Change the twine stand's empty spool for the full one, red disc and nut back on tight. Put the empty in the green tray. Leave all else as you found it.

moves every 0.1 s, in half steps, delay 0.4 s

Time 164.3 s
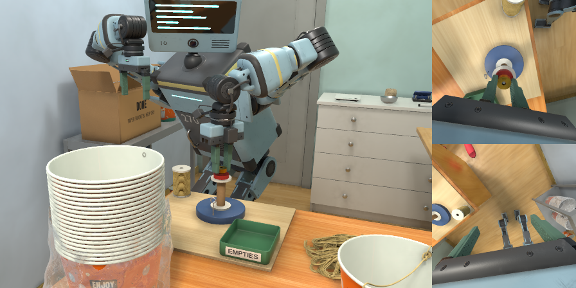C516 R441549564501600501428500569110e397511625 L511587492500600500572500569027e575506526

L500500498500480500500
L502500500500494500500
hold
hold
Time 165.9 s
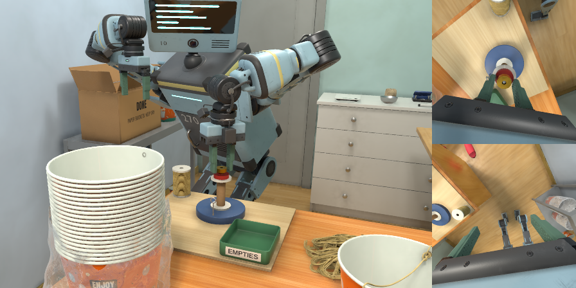C516 R441549563501600501428500569110e397511625 L511587492500600500594500534037e578510525

L500500500500620500500
L498500500500620500500
L500500500498620500500
L500500500498620500500
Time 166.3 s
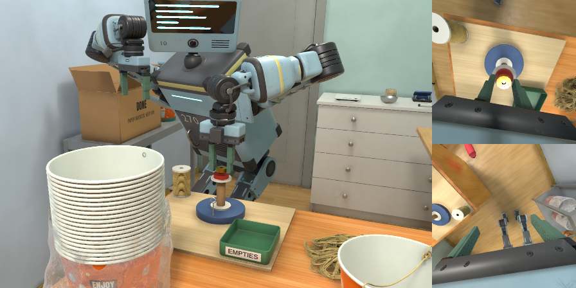C516 R441549563501600501428500569110e397511625 L511587492500600500586500448037e581517522

L500500500500620500500
L500500500500620498500
L500500500498620500500
L500502500498620500500
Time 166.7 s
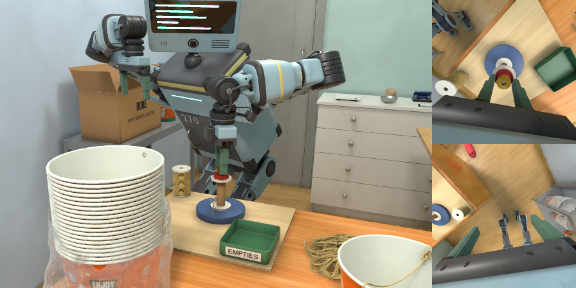C516 R441549563501600501428500569110e397511625 L511587492500600500513500401037e582522521

L500500500500620500500
L500500500500620500500
L500500500498620500500
L500500500498620500500
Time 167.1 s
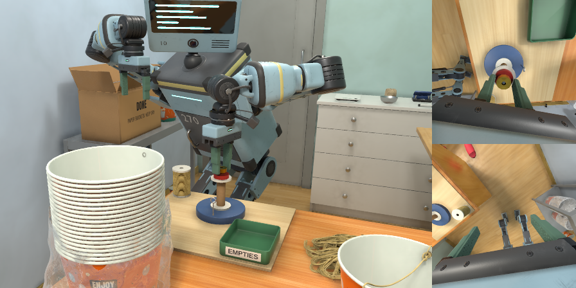C516 R441549563501600501428500569110e397511625 L511587492500600500431500428037e583525520

L500500500500614500500
L500502500500582500500
L500500500500548500463
L500500500500522500500
